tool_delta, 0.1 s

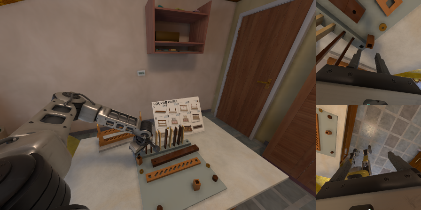R 347 172 -13, 0 100 0, 78 0 -63, 110. L -109 487 422, -26 94 23, -66 0 -75, 41. Base. Head 39 25. Camera 583, 0 42 91, 100 0 0

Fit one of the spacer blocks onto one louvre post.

R500500500 L501500502500500500500 B500500500
